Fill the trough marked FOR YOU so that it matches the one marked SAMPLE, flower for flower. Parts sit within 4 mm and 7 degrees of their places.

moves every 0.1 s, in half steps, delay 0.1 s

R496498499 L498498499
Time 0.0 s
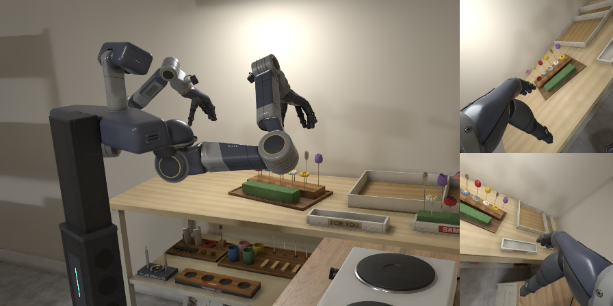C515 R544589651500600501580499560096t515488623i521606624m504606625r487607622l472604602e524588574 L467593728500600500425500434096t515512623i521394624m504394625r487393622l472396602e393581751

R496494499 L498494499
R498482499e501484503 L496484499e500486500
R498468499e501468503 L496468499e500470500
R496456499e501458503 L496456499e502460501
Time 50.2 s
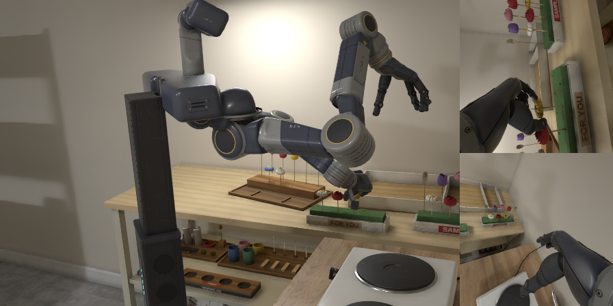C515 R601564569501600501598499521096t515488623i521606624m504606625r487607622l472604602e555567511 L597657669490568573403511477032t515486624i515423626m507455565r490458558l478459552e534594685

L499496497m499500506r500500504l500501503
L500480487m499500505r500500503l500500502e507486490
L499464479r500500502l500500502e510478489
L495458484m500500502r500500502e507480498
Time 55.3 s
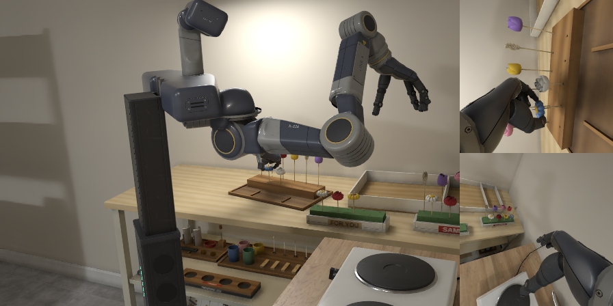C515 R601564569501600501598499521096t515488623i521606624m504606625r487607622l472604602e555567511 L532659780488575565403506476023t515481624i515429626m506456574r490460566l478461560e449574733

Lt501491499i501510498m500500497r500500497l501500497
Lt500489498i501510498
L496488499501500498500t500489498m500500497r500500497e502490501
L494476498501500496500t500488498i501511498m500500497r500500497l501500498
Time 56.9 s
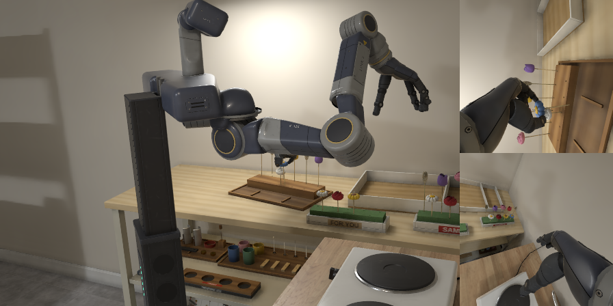C515 R601564570501600501598499521096t515488623i521606624m504606625r487607622l472604602e555567511 L547646746487575564405508470022t515480624i514431625m506455563r490458556l478458551e463570735

L582498409500494500500e624540481
L583498411500494500500e624536468
L585498412500492500500e624532456
L586498410500494500500e619528444
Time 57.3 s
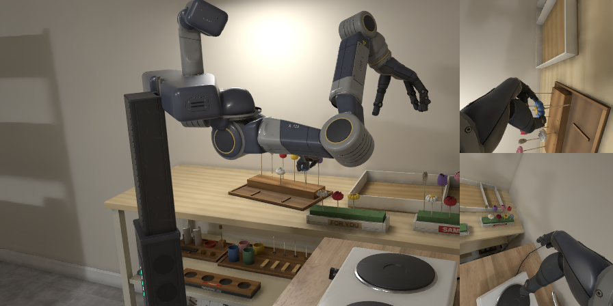C515 R601564569501600501598499521096t515488623i521606624m504606625r487607622l472604602e555567511 L566646726483575564407508465022t515480624i514431625m506455563r490457556l478458550e489578731

L586498410500494500500e612526433
L585498412500494500500e604520424
L583498411500494500500e597518414
L583498411501494498500e587514406
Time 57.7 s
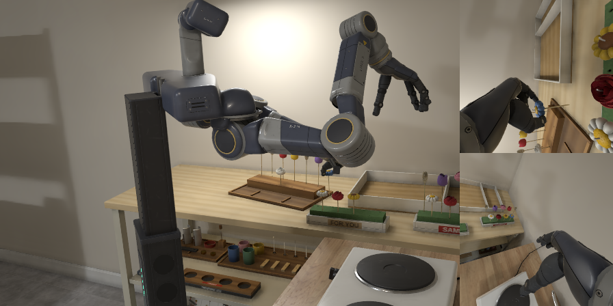C515 R601564569501600501598499521096t515488623i521606624m504606625r487607622l472604602e555567511 L586646706479575562409507460022t515480624i514431625m506455563r490457556l478458550e514583717

L583498411501494498500e580512396
L583498411501496498500e570512386
L579500412501496498500e561510375
L568500413501496498500
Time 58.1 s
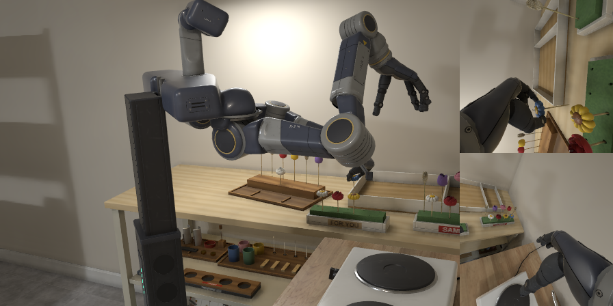C515 R601564569501600501598499521096t515488623i521606624m504606625r487607622l472604602e555567511 L605646686476575561411508455022t515480624i514431625m506455563r490457556l478458550e532586693

L537500411501498498500
L506500418501498498500
L486500439
L479502460
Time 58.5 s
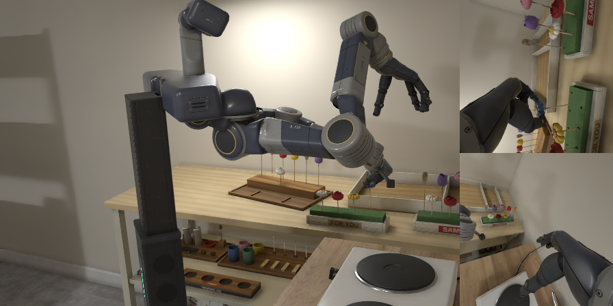C515 R601564569501600501598499521096t515488623i521606624m504606625r487607622l472604602e555567511 L611647666474575561412508453022t515480624i514431625m506455563r490457556l478458550e540588670

L487500481t499488498
L495498496
hold
hold
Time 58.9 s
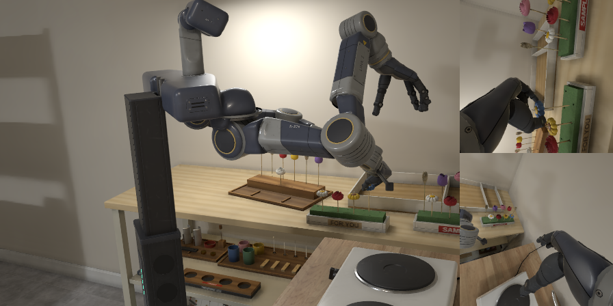C515 R601564569501600501598499521096t515488623i521606624m504606625r487607622l472604602e555567511 L609647662475575561412509453022t513480624i514431625m506455563r490457556l478458550e540589667

hold
hold
L494498504
Lt502488498
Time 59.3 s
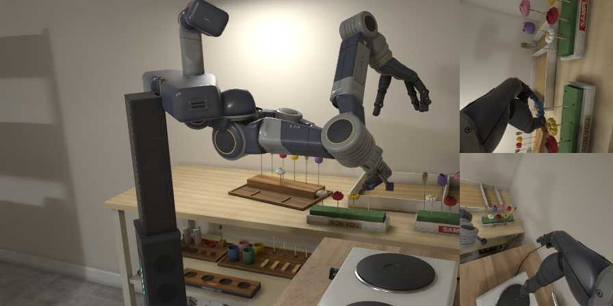C515 R601564569501600501598499521096t515488623i521606624m504606625r487607622l472604602e555567511 L609647662475575561412508453022t513480624i514431625m506455563r490457556l478458550e540589667

hold
hold
hold
L499506497498500499500
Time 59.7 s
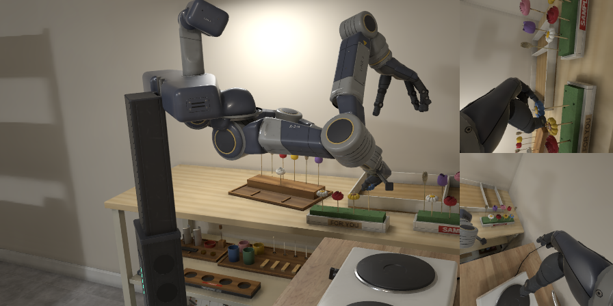C515 R601564569501600501598499521096t515488623i521606624m504606625r487607622l472604602e555567511 L609647663475575561412509453022t514480624i514431625m506455563r490457556l478458550e540589668

L499514496496500499500
L499516497
L498514499
L496508501
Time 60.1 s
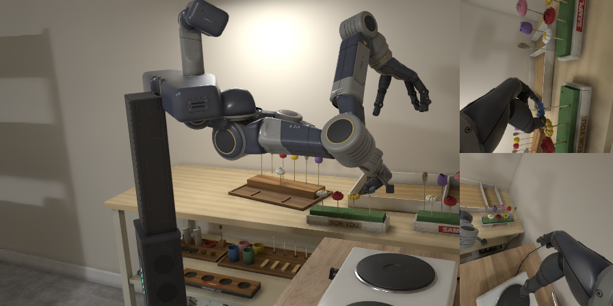C515 R601564569501600501598499521096t515488623i521606624m504606625r487607622l472604602e555567511 L610650662475576560412508453022t514480624i514431625m506455563r490457556l478458550e539590666

L496502501
hold
hold
L498508506496500499500
L499516508494500498500
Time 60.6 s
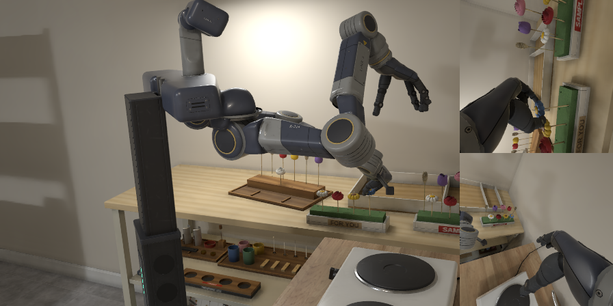C515 R601564569501600501598499521096t515488623i521606624m504606625r487607622l472604602e555567511 L610651662475576560412508453022t514480624i514431625m506455563r490457556l478458550e539591666

L500522506
L499522504t501491498i502508498e497506489
L496518501t500497500i500503500e499504489
L496512501t500501500i500499500
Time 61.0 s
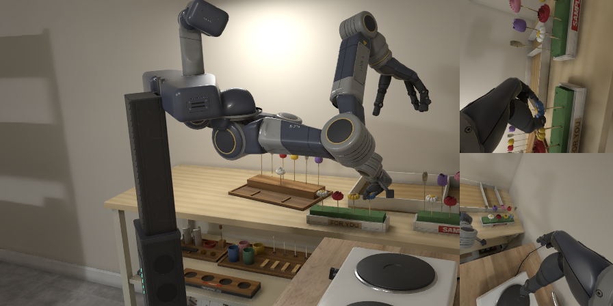C515 R601564569501600501598499521096t515488623i521606624m504606625r487607622l472604602e555567511 L610656663475578558412507453022t514480624i515431625m506455563r490457556l478458550e539592666

Lt500502500i499498500
Lt501503500i500497500
Lt501504500i500496500
Lt501506500i501491500m500501505r500500503l501502504
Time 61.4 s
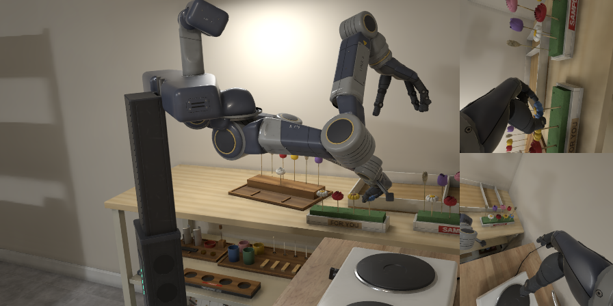C515 R601564569501600501598499521096t515488623i521606624m504606625r487607622l472604602e555567511 L610657662475578558412508453026t514482624i514429626m506455563r490457556l478458550e539593665

Lt501503500m500502507r500501503l501503504
Lm500502507r500502507l500501504
L497494501i500499500m500500506r500501504l500501502
L501478492m500500504l500500502
